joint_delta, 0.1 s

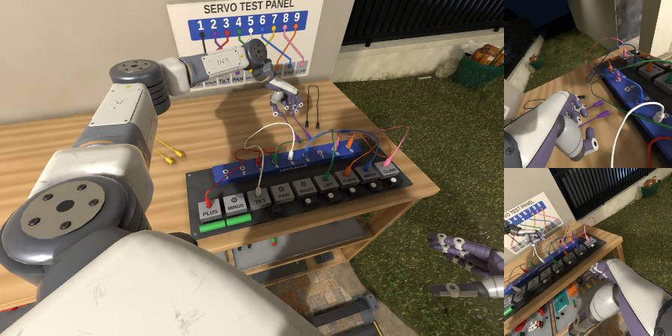R joints 14 67 -25 127 -91 40 -130, 426 -143 106, -21 82 -53, 98 15 -15, 96, tips 15 -12 123, 21 106 124, 4 106 125, -13 107 122, -28 104 102. L joints 82 55 -86 65 -61 60 150, 642 344 85, -17 -23 -96, -82 57 0, 10, tips 17 -29 106, 17 -65 108, 7 -44 74, -10 -41 66, -21 -39 60. Torso joints 619. Base. Head 40 50. Camera 109 49 526, 49 41 -77, 64 -77 0

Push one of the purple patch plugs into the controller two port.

R501498499498500501499500t500500500 L454455515449556525458499i500500499m500500500r500500500l500500500 B500500500 E499500
